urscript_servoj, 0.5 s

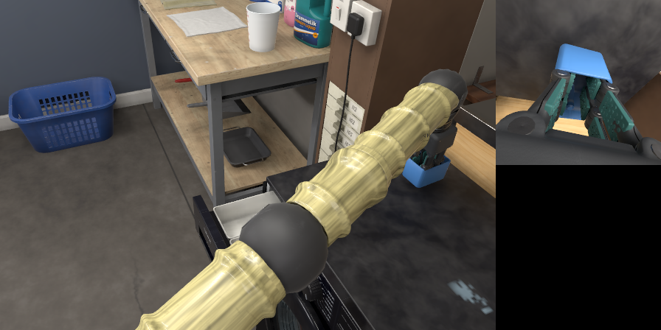R joints 114 28 20 24 -29 -73 24, 1027 -643 924, 29 -8 -95, 66 74 14, 18. Torso joints 409. Camera 149 -551 1544, 73 29 -63, 38 -93 1
servoj([1.9866, 0.4950, 0.3576, 0.4181, -0.5112, -1.2682, 0.4255])
rq_move(214)
set_torso([0.409])

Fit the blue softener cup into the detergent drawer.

servoj([2.3003, 0.5523, 0.2600, 1.0038, -0.6411, -1.0486, 0.6765])
rq_move(205)
set_torso([0.410])
